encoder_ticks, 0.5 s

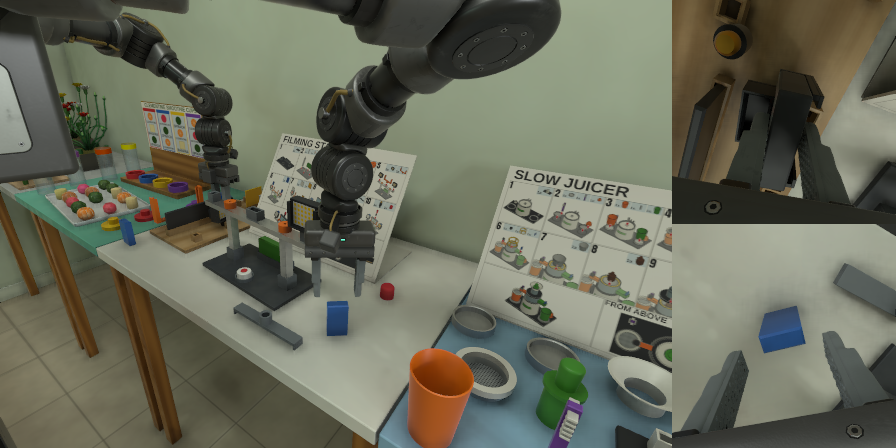R joints 89 27 -122 110 -60 -11 117, 444 -208 100, -1 0 -100, -80 60 0, 60. L joints 88 43 -125 100 -55 -8 -14, 474 348 80, 0 0 -100, 36 -93 0, 24. Torso joints 846. Base. Camera 109 -587 448, 60 69 -41, 76 -64 2
3055,2350,663,3295,1369,1920,3382,60,3047,2541,631,3187,1427,1962,1886,24,846,0,0,2048

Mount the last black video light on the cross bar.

3055,2351,663,3296,1369,1919,3382,60,3081,2554,639,3223,1396,1971,1898,15,846,0,0,2048
